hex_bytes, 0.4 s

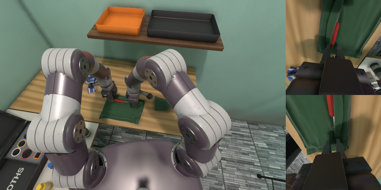R -45 667 381, 0 100 1, 17 -1 98, 20. L -193 662 416, 0 100 -1, -16 0 -99, 20. Base. Head -6 56. Camera 1460, 0 83 56, 100 0 0

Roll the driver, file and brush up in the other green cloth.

7FE74183C800800800C997FE8C9829800800800C9B800800800800800
